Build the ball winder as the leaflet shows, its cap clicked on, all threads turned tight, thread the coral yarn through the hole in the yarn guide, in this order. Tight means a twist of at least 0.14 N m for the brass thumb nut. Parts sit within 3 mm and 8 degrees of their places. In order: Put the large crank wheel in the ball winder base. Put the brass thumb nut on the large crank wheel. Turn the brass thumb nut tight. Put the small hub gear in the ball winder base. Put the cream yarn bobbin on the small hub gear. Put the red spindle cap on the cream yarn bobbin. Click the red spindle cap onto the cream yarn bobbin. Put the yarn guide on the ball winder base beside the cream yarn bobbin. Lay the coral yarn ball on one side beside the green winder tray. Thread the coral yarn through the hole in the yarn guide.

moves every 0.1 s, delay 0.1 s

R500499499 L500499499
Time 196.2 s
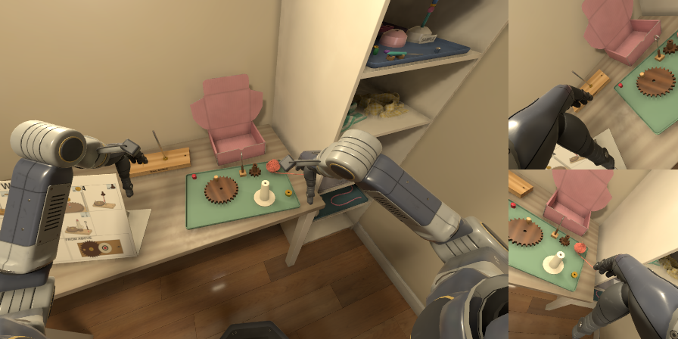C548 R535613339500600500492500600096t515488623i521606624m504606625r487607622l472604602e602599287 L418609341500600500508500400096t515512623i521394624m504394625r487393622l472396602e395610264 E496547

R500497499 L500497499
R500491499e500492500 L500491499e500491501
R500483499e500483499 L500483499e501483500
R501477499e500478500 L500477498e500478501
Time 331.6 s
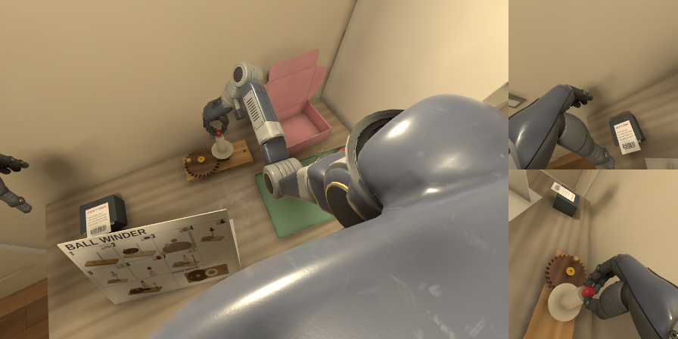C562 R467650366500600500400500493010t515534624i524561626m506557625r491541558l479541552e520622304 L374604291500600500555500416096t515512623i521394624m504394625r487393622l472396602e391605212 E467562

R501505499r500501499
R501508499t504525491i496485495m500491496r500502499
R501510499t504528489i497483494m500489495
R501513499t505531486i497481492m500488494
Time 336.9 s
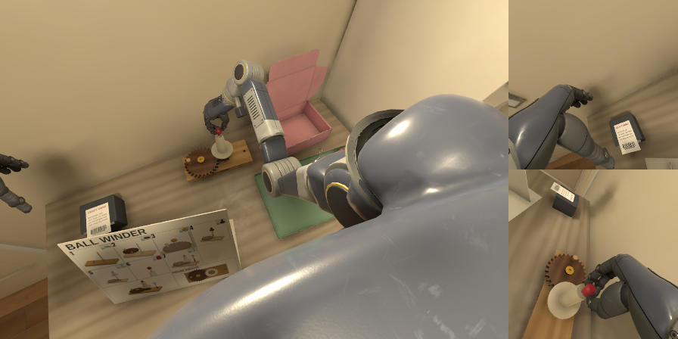C562 R468649367500600500400500492005t511537623i525562626m506552622r490543556l478542550e519622305 L374604291500600500555500416096t515512623i521394624m504394625r487393622l472396602e391605213 E467562

R501489500
R501491499
R501495499
R501498499
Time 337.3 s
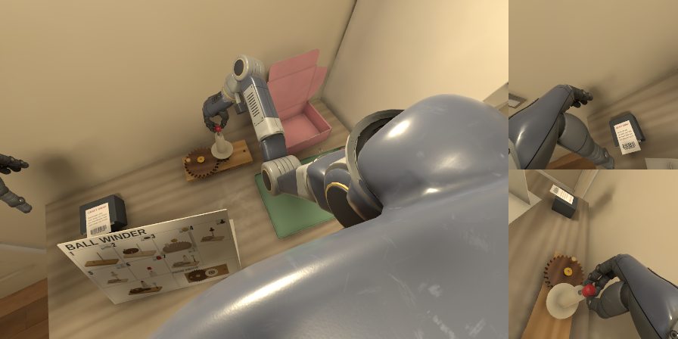C562 R468645367500600500400500493006t510536623i525562626m505552623r490543556l478542550e518621306 L374604291500600500555500416096t515512623i521394624m504394625r487393622l472396602e391605212 E467562

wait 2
R501500499
R501502498
R500504498
R500504498
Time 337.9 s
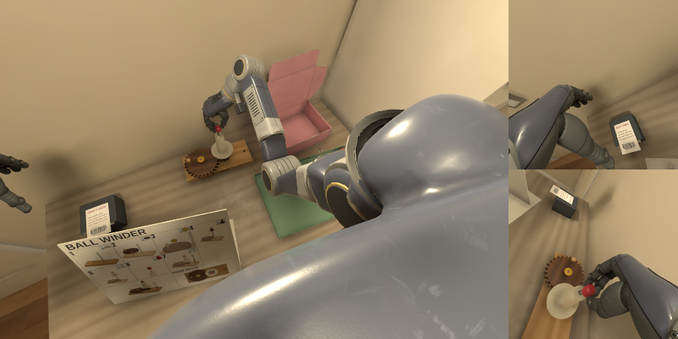C562 R468646366500600500400500493006t510536623i525562626m505552623r490543556l478542550e518621306 L374604291500600500555500416096t515512623i521394624m504394625r487393622l472396602e391605212 E467562

R501505498
R501505499
R501504499m500502500
R501504499
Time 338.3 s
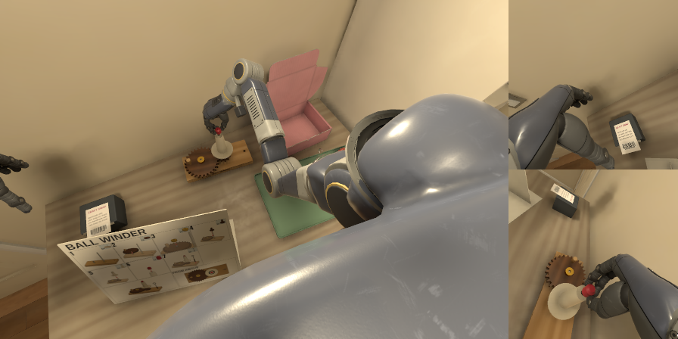C562 R467648366500600500400500493006t510536623i525562626m505552623r490543556l478542550e519622305 L374604291500600500555500416096t515512623i521394624m504394625r487393622l472396602e391605212 E467562

R501505499
R501505500
R501499499
Rt502508498m501502502
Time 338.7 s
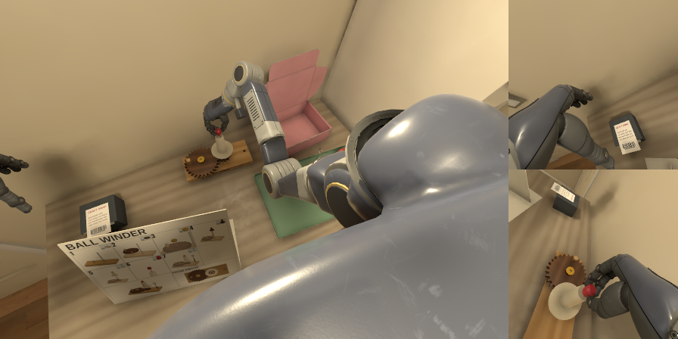C562 R467650366500600500400500492005t510536623i525561626m505552622r490543556l478542550e519622305 L374604291500600500555500416096t515512623i521394624m504394625r487393622l472396602e391605213 E467562

hold
R501500500m500501501
Ri498491497
hold
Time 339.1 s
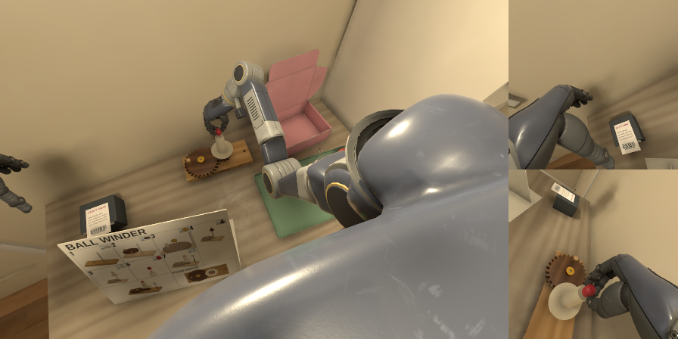C562 R467649366500600500400500492005t510536623i525562626m506552623r490543556l478542550e519622304 L374604291500600500555500416096t515512623i521394624m504394625r487393622l472396602e391605212 E467562

Rt502506499i498492498
R501497500t502505499
R501492500t502505498
R501489500m501502501
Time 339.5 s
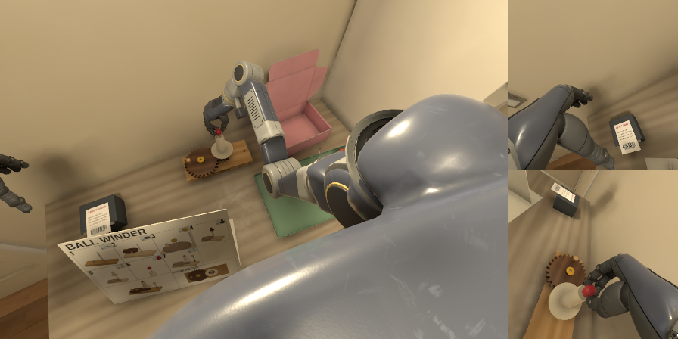C562 R467649366500600500400500492006t510536624i525562626m505552623r490543556l478542550e519622305 L374604291500600500555500416096t515512623i521394624m504394625r487393622l472396602e391605213 E467562

R501490499
R500493499500500501500
hold
R501499499
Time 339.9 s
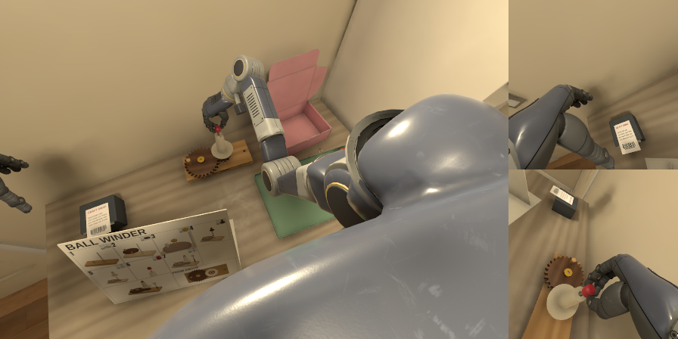C562 R467645366500600500400500493006t510536623i525562626m506552623r490543556l478542550e518621306 L374604291500600500555500416096t515512623i521394624m504394625r487393622l472396602e391605212 E467562

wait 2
R501501499
R501503499
R500505500
R500505500500500499500
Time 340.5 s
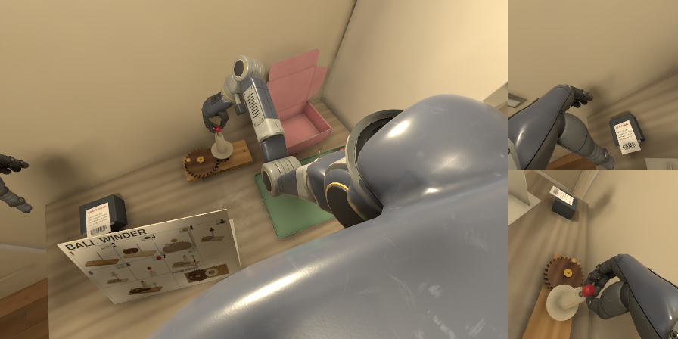C562 R467646366500600500400499493006t510536623i525562626m506552623r490543556l478542550e518622305 L374604291500600500555500416096t515512623i521394624m504394625r487393622l472396602e391605212 E467562

R500505499
R501505499
R501505499
R501504499
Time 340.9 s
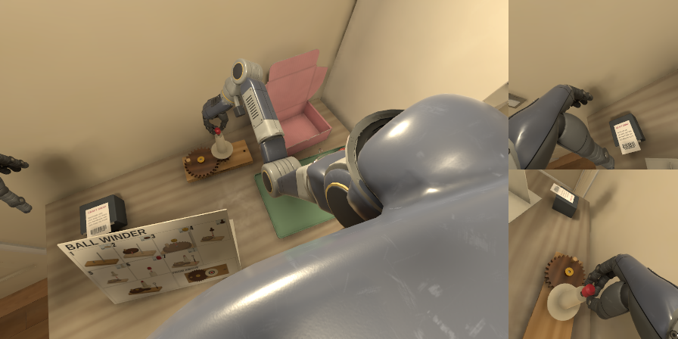C562 R467648366501600500400501493006t510536623i525562626m506552623r490543556l478542550e519622305 L374604291500600500555500416096t515512623i521394624m504394625r487393622l472396602e391605212 E467562

R501504499
R501505500
Rt502506499m500501500
hold
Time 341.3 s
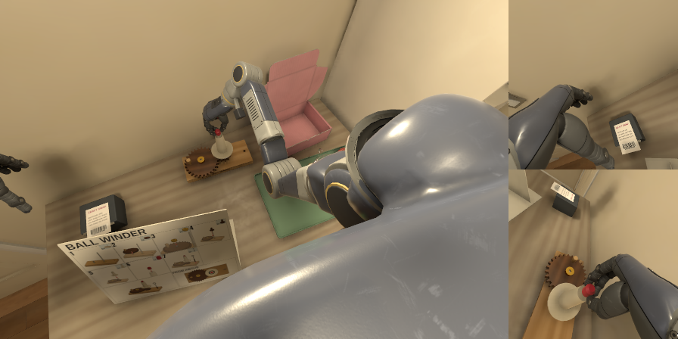C562 R467650366500600500400500493006t510536623i525562626m506552623r490543556l478542550e519622305 L374604291500600500555500416096t515512623i521394624m504394625r487393622l472396602e391605212 E467562

Rt502505499
hold
Rt502504499i498492498
Rt501502499i499497499
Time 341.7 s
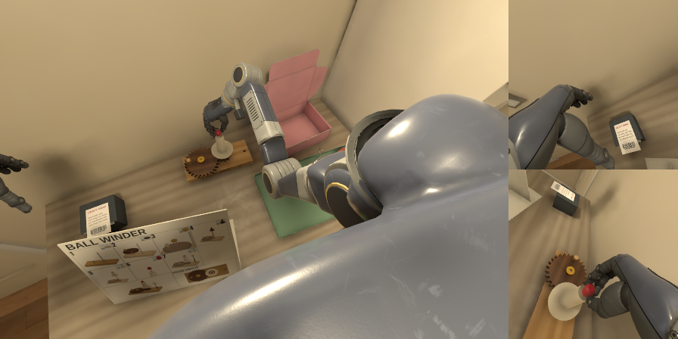C562 R467651366500600500400500493006t511537623i525562627m506553623r490543556l478542550e519622304 L374604291500600500555500416096t515512623i521394624m504394625r487393622l472396602e391605212 E467562

Rt500499500i500501500
Rt500498500i500502500m500502500
Rt500497500i500502499m500504500
Rt500496500i500503499m500505500
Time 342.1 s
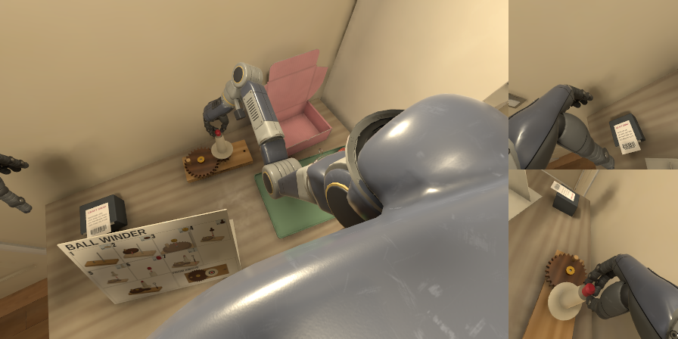C562 R467651366500600500400500493008t511536623i526564627m506553622r490543556l478542550e519622304 L374604291500600500555500416096t515512623i521394624m504394625r487393622l472396602e391605212 E467562

Rt501490501i499508499m500514502r500499502l500500502
Rt503491501i499506500m500516503r500498506l500499503
Ri499502500r500499504l501498506
Rt503497500i499499500m500504501r500497504l501499503
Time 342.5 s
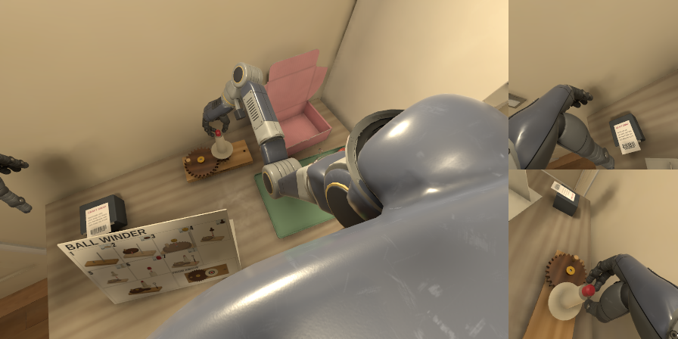C562 R467651366500600500400500493026t512527624i525571626m506566624r490542558l478541552e519622304 L374604291500600500555500416096t515512623i521394624m504394625r487393622l472396602e391605212 E467562

Rr500498504l501498503
R501497499i499499499l501499503
R501492499
R501484499i500499500r500500502l500500502
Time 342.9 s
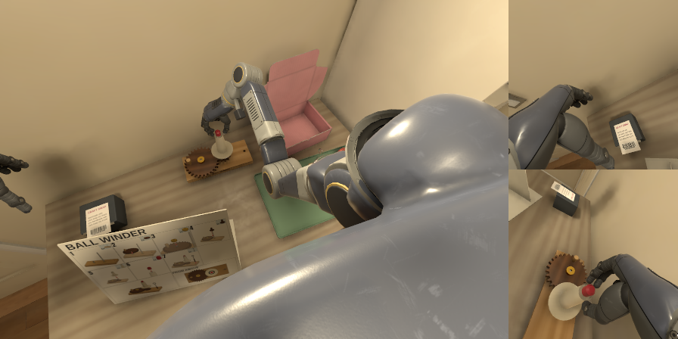C562 R467650366501600499400500493030t514525624i524570626m506570625r490539564l479539557e519622304 L374604291500600500555500416096t515512623i521394624m504394625r487393622l472396602e391605212 E467562

R501476499r500501501l500500502
R501476499r500501501
R501481500r500501501
R501488500
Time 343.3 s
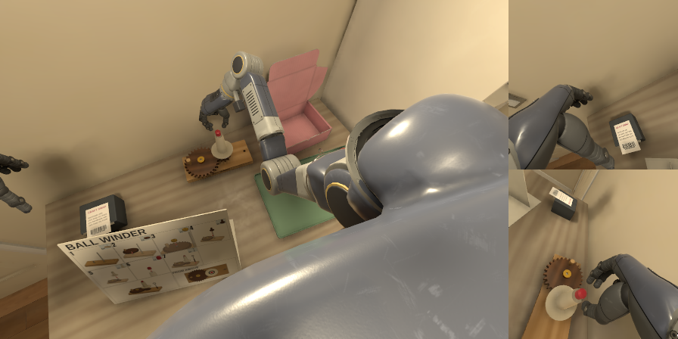C562 R467642366500600500400500493030t515524624i524569626m506570625r490540565l479539559e518621307 L374604291500600500555500416096t515512623i521394624m504394625r487393622l472396602e391605212 E467562

hold
hold
Rt500498500i500502500m500501500
Rt500490500i500510500m500510500
Rt501482500i500518500m500518500
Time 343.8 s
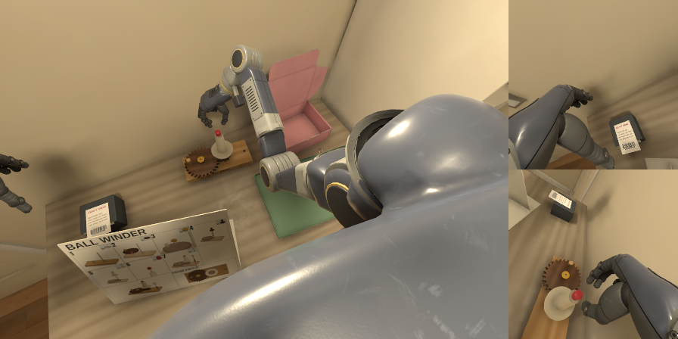C562 R467639366500600500400500493030t514524624i524569626m506570625r490540566l479539560e517620308 L374604291500600500555500416096t515512623i521394624m504394625r487393622l472396602e391605212 E467562

Rt501476500i500524500m500524500
Rt501475500i500523500m500526500
Rt500480499i500516500m500520500
Ri500510498
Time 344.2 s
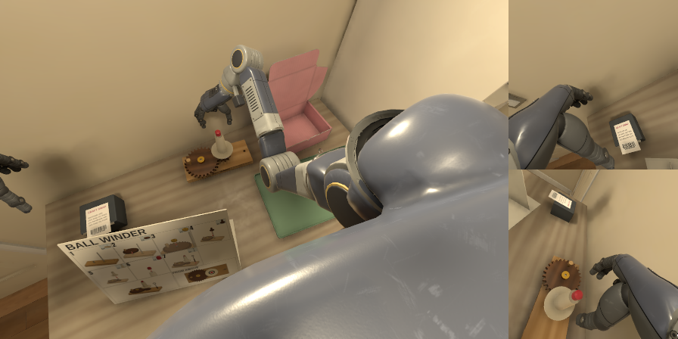C562 R467639366500600500400500493081t515499625i524595626m506595626r490540566l479539560e517620308 L374604291500600500555500416096t515512623i521394624m504394625r487393622l472396602e391605212 E467562

hold
Ri500504499
Rt500501500i500501500m500498500
R500505499t500509501i500491500m500490500
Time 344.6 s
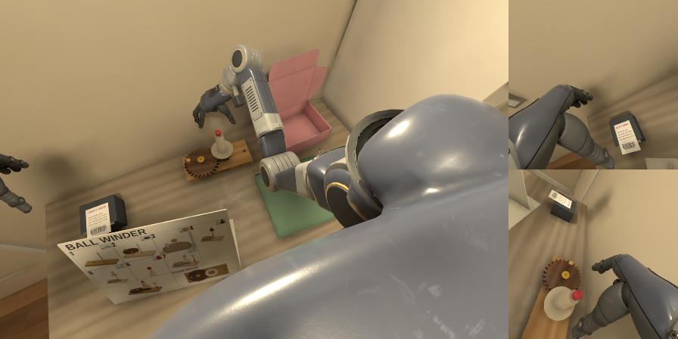C562 R467639366500600500400500493096t515488623i524603625m506607625r490540566l479539560e517620308 L374604291500600500555500416096t515512623i521394624m504394625r487393622l472396602e391605212 E467562

R500513498500500501500t500515501i500488501m500488500
R500512497t500514501i500489500m500488500
Rt500512500i500491499m500488500
Rt500513500i500490500m500488500
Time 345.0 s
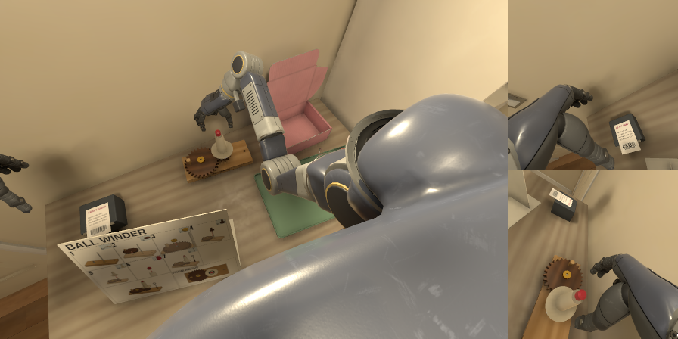C562 R467643366500600499400500493077t515502624i524592626m506595625r490540566l479539560e518621306 L374604291500600500555500416096t515512623i521394624m504394625r487393622l472396602e391605212 E467562

Rt500513500i500489500m500488500
Rt500512500i500488500m500488500
R501500500t500510500i500488500m500488500
Rt500509500i500489500m500488500
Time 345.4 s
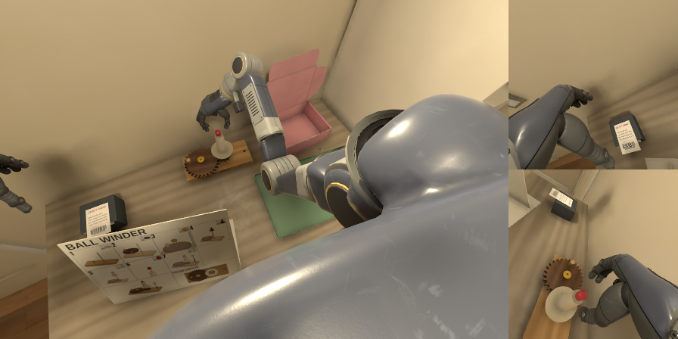C562 R467643366500600499400500493048t515516625i524579626m506580626r490540566l479539560e518621306 L374604291500600500555500416096t515512623i521394624m504394625r487393622l472396602e391605212 E467562

Rt500501499i500498499m500498499
R501499499t500499500i500498500m500499500
Rt500500499i500498500m500499500
R501504499t500507499i500495499m500495499r500500499l500500499
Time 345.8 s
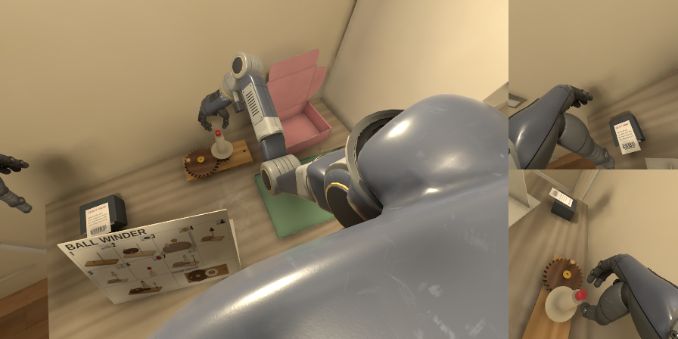C562 R466643366500600500400500493035t515521624i524571625m506572625r490540566l479539560e518621306 L374604291500600500555500416096t515512623i521394624m504394625r487393622l472396602e391605212 E467562

R500510499t500500501i500499500m500499500
R500511499t500500501i500499500m500499500r499500500l500501500
R501509499t500504500i500497500m500497500r500500499l500500499
R501509499t500502500i499500500m501500500r500500501l500500501
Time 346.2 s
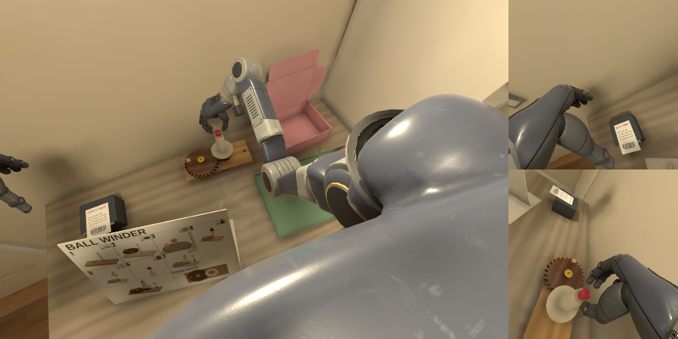C562 R466647366500600500400500492030t515523625i524568625m506569625r490540565l479539559e518622305 L374604291500600500555500416096t515512623i521394624m504394625r487393622l472396602e391605212 E467562

R501508499i500501500m501500500
R501505499t500499500
hold
hold
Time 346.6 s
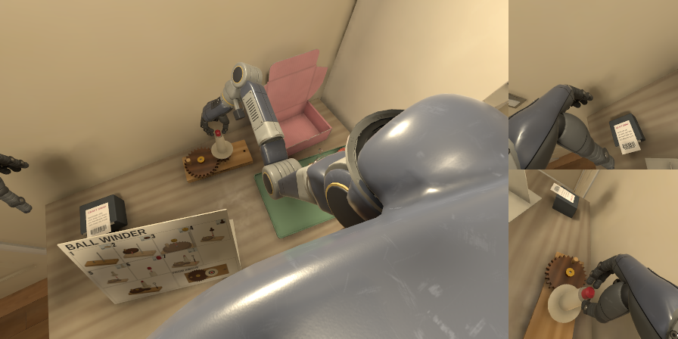C562 R466650366500600499400500493027t515526624i524568625m507568625r490540566l478539560e519622304 L374604291500600500555500416096t515512623i521394624m504394625r487393622l472396602e391605212 E467562

Rt500502500i500499500m500499500
Rt500505500i500496500m500495500
hold
Rt500505500i500496500m500495500
Rt500504500i500496500m500495500
Rt500499500i500496500m500495500
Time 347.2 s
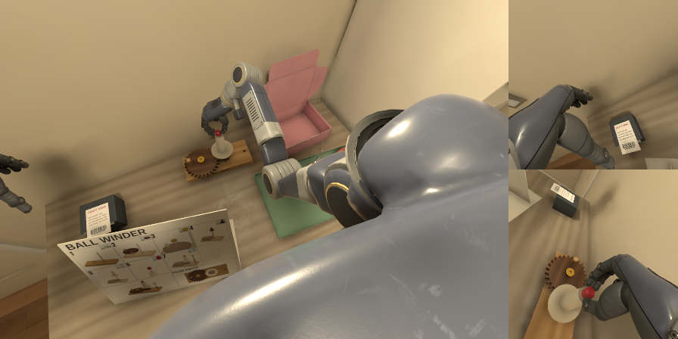C562 R466650366500600499400500493019t515530624i524564625m507563625r490540566l478539560e519622304 L374604291500600500555500416096t515512623i521394624m504394625r487393622l472396602e391605212 E467562

Ri500495500m500495500
Rt500501500i500499500m499500500
Rt501509498i500499499m499499499r500500499l501500499
Rt501515496i499497498m499497498r500500497l501500497
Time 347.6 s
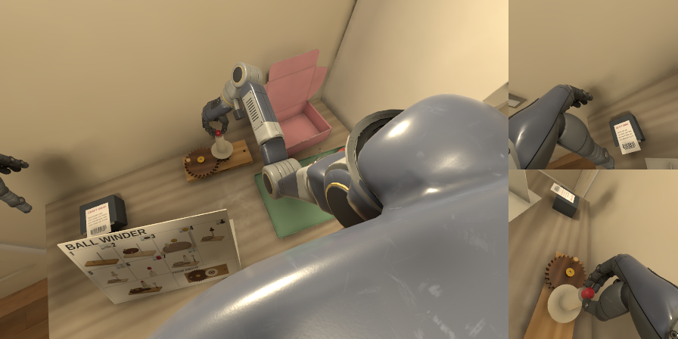C562 R466650366500600500400500493016t515529625i524560626m507559625r490540566l478539560e519622304 L374604291500600500555500416096t515512623i521394624m504394625r487393622l472396602e391605212 E467562

Rt501516495i499494498m500494497
Rr500500497l501500497
Ri499493498r500500497l501500497
Rt502513496r500500497
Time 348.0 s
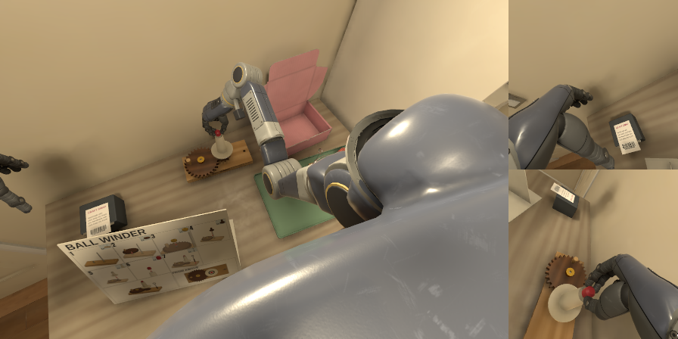C562 R466650366500600499400500493012t515533624i524561625m506559625r490540563l479539557e519622304 L374604291500600500555500416096t515512623i521394624m504394625r487393622l472396602e391605212 E467562

Rt502512497r500500497l500500498
Rt502509498i499495499m500496499r500500497l500500498
Rt503518494i498491497m499492497r500501498l500501498
Rt504528488i497486495m499488494r500501498
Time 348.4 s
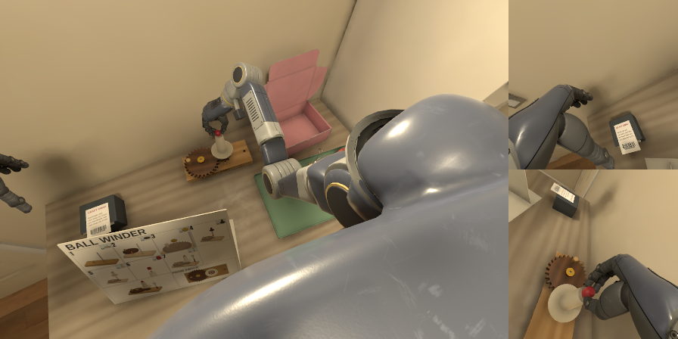C562 R466650366500600499400500493012t515532624i524561625m506559625r490540560l479539554e519622304 L374604291500600500555500416096t515512623i521394624m504394625r487393622l472396602e391605212 E467562

Rl500501499
Rt504530487i497485494m500488494r499501498l500501499
R500502499t504532485i497483493m500486493l500501499
R500505499m499486493r500501499l500501499
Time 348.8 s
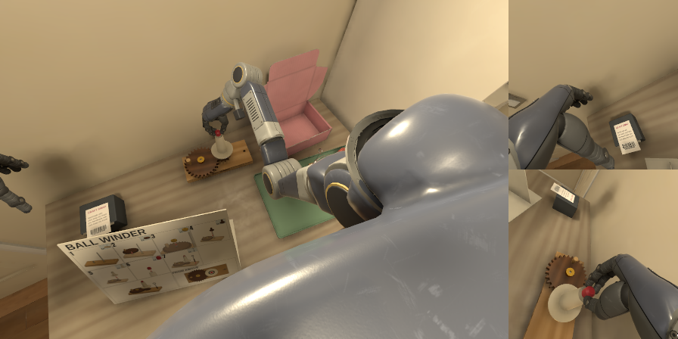C562 R466650366500600499400500493011t515534624i523561625m506558624r490541558l479541552e519622304 L374604291500600500555500416096t515512623i521394624m504394625r487393622l472396602e391605212 E467562

R501508498t505535483i497482492m498485492r500501499l500501499
R501511498t505539480i497480492m498483491
R500513500r500501499
R500515500i498480492r500501499
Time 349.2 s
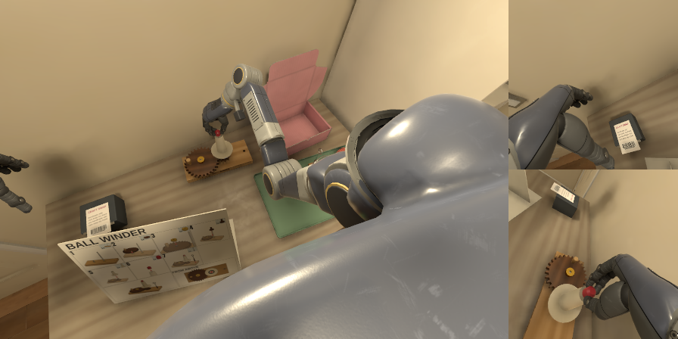C562 R466651366499600500400499493009t515534624i522560625m504556623r490542556l478542551e519623305 L374604292500600500555500416096t515512623i521394624m504394625r487393622l472396602e391605213 E467562

R500515499
R500514499
hold
hold
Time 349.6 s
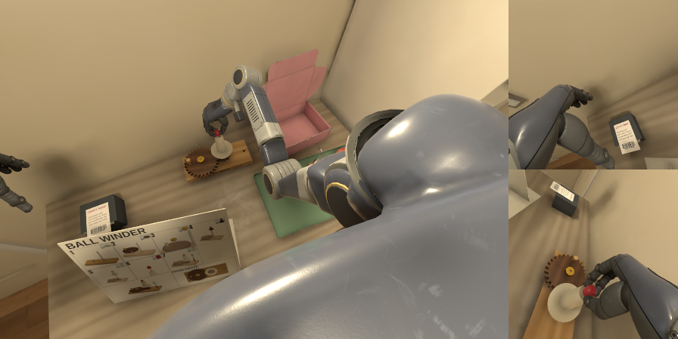C562 R466652367499600500400499493006t516534624i526559625m505552622r490543556l478542551e518623305 L374604292500600500555500416096t515512623i521394624m504394625r487393622l472396602e390605214 E467562

R500516498
R500518498
hold
R500518498
